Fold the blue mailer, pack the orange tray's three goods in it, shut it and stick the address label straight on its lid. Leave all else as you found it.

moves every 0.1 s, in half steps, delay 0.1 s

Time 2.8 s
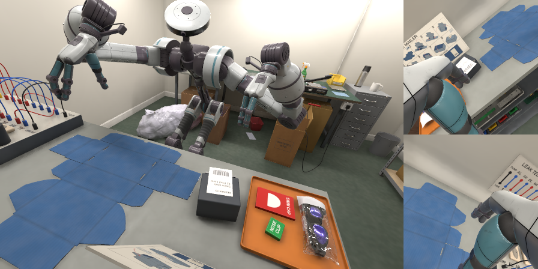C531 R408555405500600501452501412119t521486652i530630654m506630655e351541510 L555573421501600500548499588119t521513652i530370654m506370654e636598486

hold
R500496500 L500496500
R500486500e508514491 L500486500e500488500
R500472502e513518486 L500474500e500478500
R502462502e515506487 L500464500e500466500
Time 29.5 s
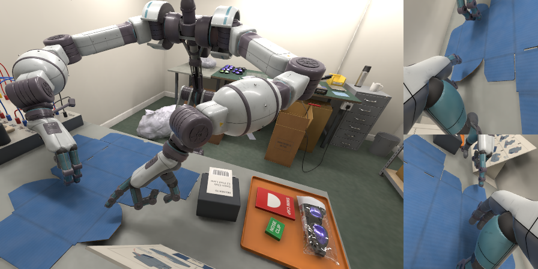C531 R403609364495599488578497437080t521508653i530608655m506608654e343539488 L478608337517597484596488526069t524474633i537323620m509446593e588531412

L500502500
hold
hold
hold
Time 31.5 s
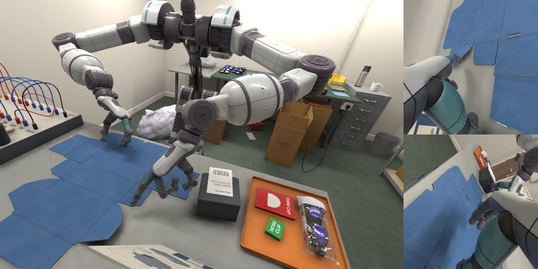C531 R423608410486585449593494464080t521508653i530608655m506608654e327542524 L492610349530593477588483545069t524474633i537323620m509446593e601529418

R502514500
hold
hold
hold
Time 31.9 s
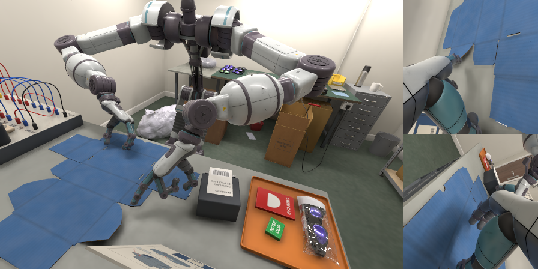C531 R423613412487584448594494466080t521508653i530608655m506608654e327545526 L492610348530593477588483545069t524474633i537323620m509446593e601529418

hold
L502498500
L502498502
hold
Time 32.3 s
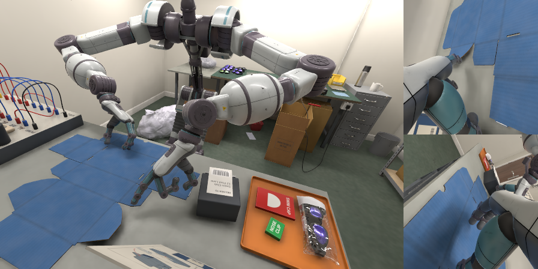C531 R423613412487584448594494466080t521508653i530608655m506608654e327545526 L492609349530593477588483545069t524474633i537323620m509446593e601529419

hold
hold
R498512500 L496516497
R494524499500502500500 L495530497
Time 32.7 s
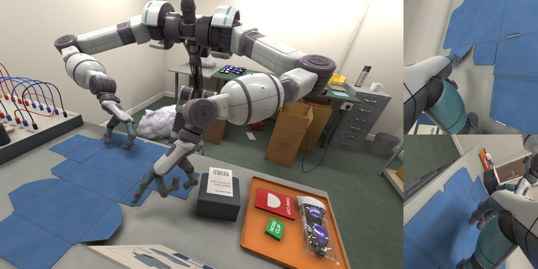C531 R423613412487584448594494466080t521508653i530608655m506608654e327545526 L492609349530593477588483545069t524474633i537323620m509446593e601529419

R496526499 L493538494500502500500
R498520500 L490532490
R500520500 L487520475500504500500e478502487
R498526500 L484508460500508500500
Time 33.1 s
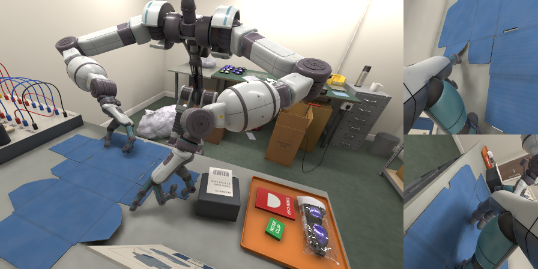C531 R423616412486584448594495465080t518507653i529608655m506608654e328547526 L490617346530593477588483544069t524474633i537323620m509446593e597532417

Rt504501501 L484502450500508500500
Rt505501501 L481506451500510500500
Rt507501501 L474504460504516503500
R497524495t508501501i502500500 L465504470507522506500
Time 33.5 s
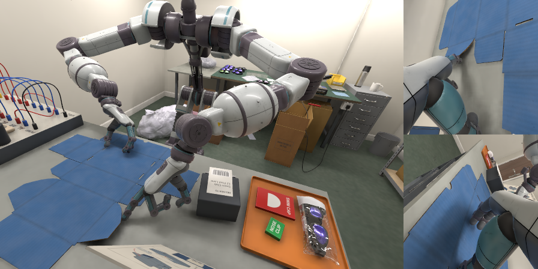C531 R423617412485584448593495465080t517507653i528608654m506608654e328547526 L487617338528593475591482537069t524474633i537324620m509446593e592532414

Ri503501500 L464504478509526506500i501498498
Rt509502501 L465506483511528506500i501497497
Rt510502501 L468506485515528505500i502496495
R496524497t511503501 L470504486515528505500i502496495
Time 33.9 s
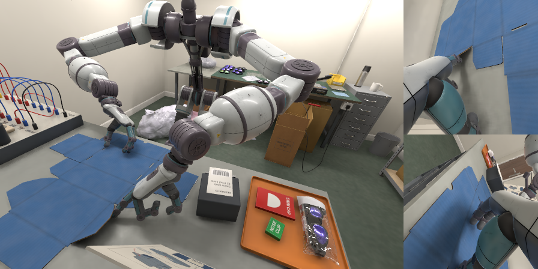C531 R423617412484584448593495464082t518506653i528609654m506608654e328548526 L480618335519596478597484517069t524474633i537323620m509446593e585533411

Ri504499501 L475494485516528503500
Rt512503501i504498501 L481486484518526502500e453502482
Rt512504501 L487476485520526502500i501500499e453496482
Rt512504501 L490470488520526502500i501499497
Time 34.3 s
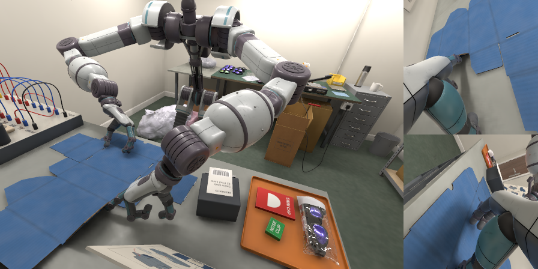C531 R423616412484584448593495464082t519506653i529609655m506608654e328548526 L475616332513598487599486496070t524474633i537322618m509446593e576535408

L491464492520526504500
Rt513505501i504497500 L492462498521524508500i502497496
L494464509520524510500i502497498
Rt513505501 L496472520520524512500i501501502
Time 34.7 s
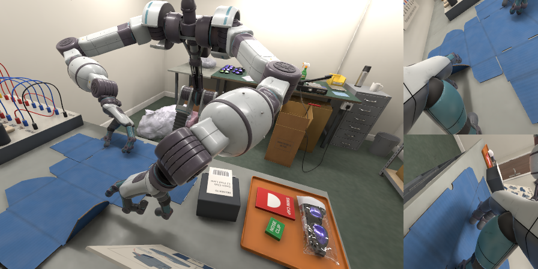C531 R423616412484584448593495465082t520507653i530610655m506608654e328548526 L473608332507600499597493476070t524474633i539322617m509446593e567535405

Rt513505501 L500486531516520511500i499501502
Ri503496501 L502498539512516511500
Rt514505501 L503506544510512510500i499500500e525512509
Ri502495501 L501510545508510510500e528512512
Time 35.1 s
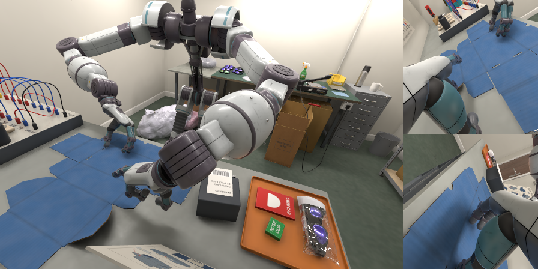C531 R423616412484584447593495465081t520507653i530609655m506608654e328548526 L473605342497600509592506461070t524474633i538322619m509446593e568538406

Rt514506500 L497518544506508511500e532518515
L497524542502504511500
L503526544500500510500
Rt515507500i502495500 L507518544496498509500
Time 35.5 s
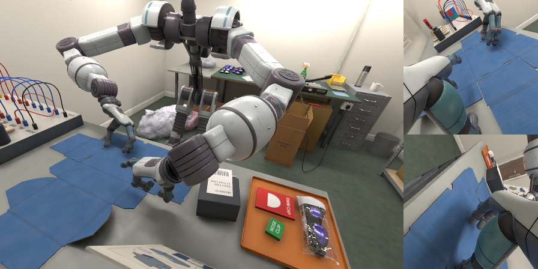C531 R423616412485584447594495465082t520506653i530609655m506608654e328547526 L472609350491599510590513458069t524474633i538323619m509446593e573541409

L513514546495494505500
L517508546494492501500
Rt515508501i502494500 L517506544495494497500e556486524
L517508544495494493500
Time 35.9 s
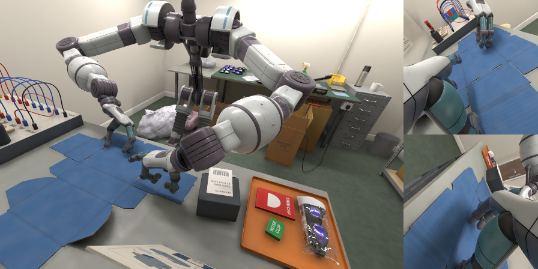C531 R423616412485584447594495465082t520506653i530609655m506608654e328547526 L476611360488599505591513461069t524474633i538323619m509446593e586543414

Rt516509501 L518512542498494491500
Ri501494500 L516518540500496492500
L510512522499498494500
Rt510506500 L503506507
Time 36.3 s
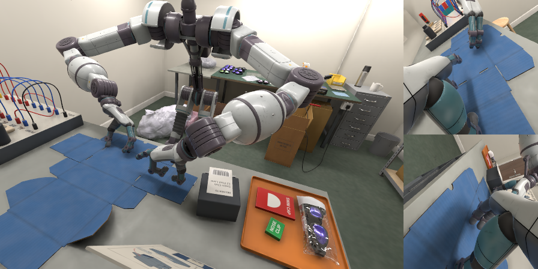C531 R423616412485584448594495465079t524508654i530608654m506608654e328547526 L480613370494600502593506464069t524474633i538323619m509446593e595541418

Rt509506500
hold
Rt508506500
hold
L499504496
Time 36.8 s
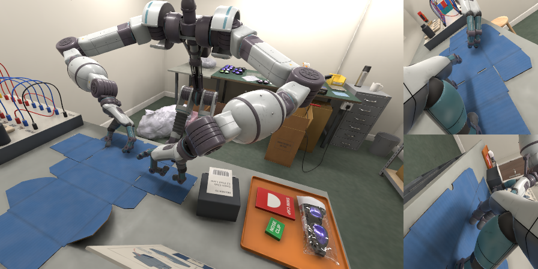C531 R423616412485584448594495465079t524508653i530608654m506608654e328547526 L480613370495600502593505464069t524474633i538323619m509446593e596540419

Rt507505501i502494501 L497506493
hold
hold
Rt506505500
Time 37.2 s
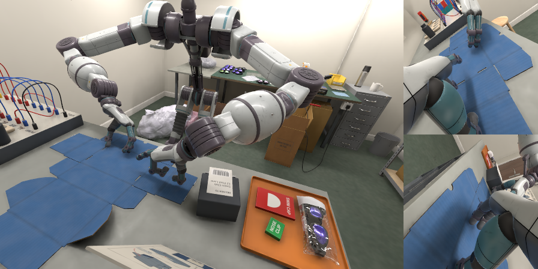C531 R423616412485584448593495465079t523508654i530608655m506608654e328547526 L480614370495600502593505464069t524474633i538323619m509446593e595541418

hold
Rt506505500 L495498487502500502500
Rt506505500 L485490462503504507500
Rt505505500 L475488444506506511500e455510479
L470496435505508513500e442512474
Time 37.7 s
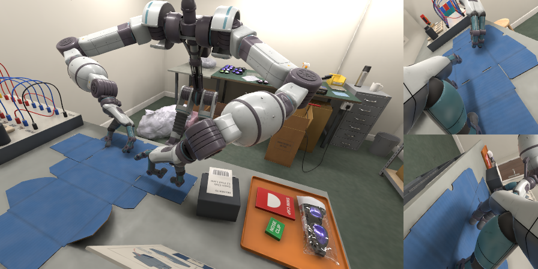C531 R423616412485584448593494465079t523508653i529608655m506608654e328547526 L477611363490599504592511462069t524474633i538323619m509446593e590542416

R496526497502498498500t505505501i503495500 L471504433506508511500
L471512433504506509500
L479516434502502502500
Rt505505501 L495512436496498491500
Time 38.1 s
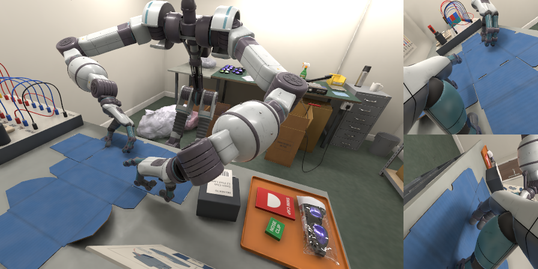C531 R423616412485584448593494465079t522508653i530608655m506608654e328547526 L472612352483598508589519458069t524474633i538323619m509446593e579545412

R496524499t504505500i503496500 L514498442492492478500e471468480
L535486458491488465500e496446481
R496514499t504504500 L548476473492488458500e507438485
R496492499 L551474482493488456500e505440487
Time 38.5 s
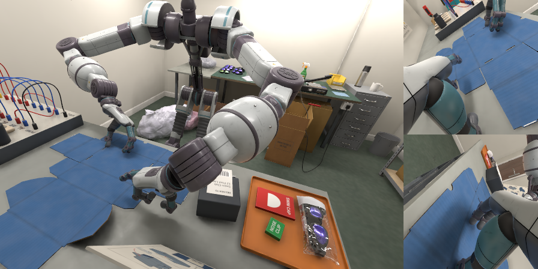C531 R423617412485584448593494465079t522509653i530608654m506608654e328547526 L477611341501600503593500463069t524474633i538323619m509446593e572540408

R496474491507498497500 L548476487495488456500e498446487
R491468472517498495500t500500501i500499500 L540482496496488458500e492452488
R489476453530498492500t496497500i498503500 L535488507498488459500
R484486438539498490500t496496500i498504500 L531490510500490461500
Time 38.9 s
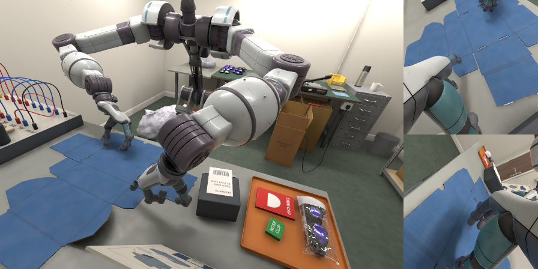C531 R422612409488589455594495465074t525511654i532604655m506608654e327543522 L488606339531595501591470472069t524474633i538323619m509446593e572529405

R482496429545500489500t497497499i498503500 L525494507501492467500
R480498427547500489500 L513498505502494482500
R483502431545498491500e546494405 L504500503501498494500
R490514449534498493500e542502425 L502502502500500498500
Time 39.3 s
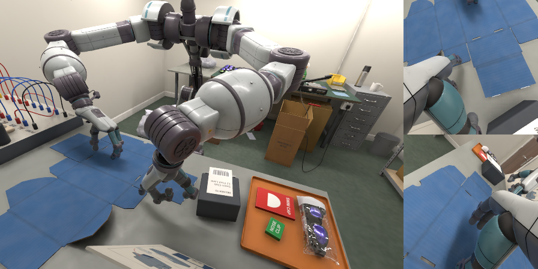C531 R418611395496599486594499465080t522508653i530608655m506608654e333536504 L493604340548588503586454478070t524474633i538323619m509446593e569524403

R494522468524500495500
R497518487
hold
hold
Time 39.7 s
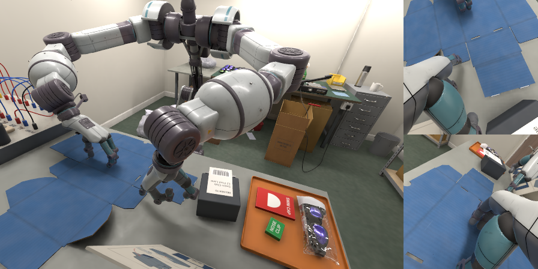C531 R417614390500600500594500466080t522508653i530608655m506608654e340538492 L493604341549587503585453477070t524474633i538323619m509446593e569524403

hold
hold
R500504500
R500504500 L500502502
